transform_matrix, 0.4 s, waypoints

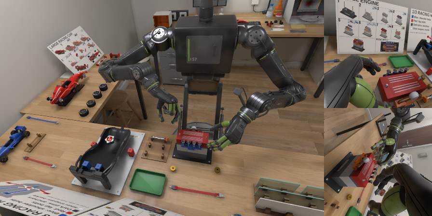R 445 -117 200, 55 2 -84, 2 100 4, 32, tips 15 23 124, 24 70 125, 7 70 125, -10 40 66, -22 39 60. L 466 65 142, -3 -75 -66, -100 5 0, 70, tips 15 -4 125, 24 -89 125, 7 -89 125, -10 -40 66, -22 -39 60. Base. Camera 950 29 751, -70 -23 -68, -22 97 -10
right matrix: -0.837 0.017 0.547 0.445 0.036 0.999 0.024 -0.117 -0.546 0.040 -0.837 0.200; gripper: 0.032; thumb: 0.015 0.023 0.124; index: 0.024 0.070 0.125; middle: 0.007 0.070 0.125; ring: -0.010 0.040 0.066; little: -0.022 0.039 0.060
left matrix: -0.034 -0.999 -0.035 0.466 -0.661 0.049 -0.749 0.065 0.749 -0.003 -0.662 0.142; gripper: 0.070; thumb: 0.015 -0.004 0.125; index: 0.024 -0.089 0.125; middle: 0.007 -0.089 0.125; ring: -0.010 -0.040 0.066; little: -0.022 -0.039 0.060
base: 0.000 0.000 0.000

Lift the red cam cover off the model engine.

right matrix: -0.838 0.014 0.546 0.444 0.033 0.999 0.025 -0.117 -0.545 0.039 -0.837 0.200; gripper: 0.047; thumb: 0.015 0.003 0.126; index: 0.020 0.093 0.126; middle: 0.005 0.049 0.103; little: -0.021 0.039 0.060
left matrix: -0.037 -0.999 -0.034 0.465 -0.663 0.050 -0.747 0.065 0.748 -0.004 -0.664 0.142; thumb: 0.015 -0.004 0.124; little: -0.021 -0.039 0.059
